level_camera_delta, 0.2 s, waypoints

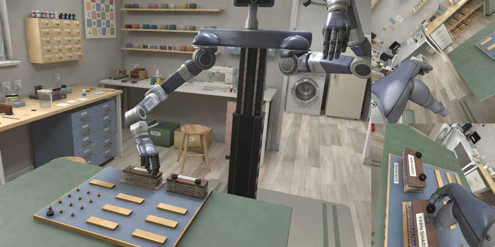R -126 567 1202, -1 100 0, 54 1 -84, 31, tips 15 24 124, 24 70 126, 6 70 125, -10 40 66, -21 39 60. L 461 70 1059, 0 100 0, 36 0 93, 96, tips 15 12 123, 21 -106 124, 4 -106 125, -13 -107 122, -28 -104 102. Base. Camera 1482, 1 29 96, 100 -3 0

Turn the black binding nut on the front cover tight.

R500499499500469499500t500500500i500500500m500500500r500500500l499500500 L500500500 B500500500
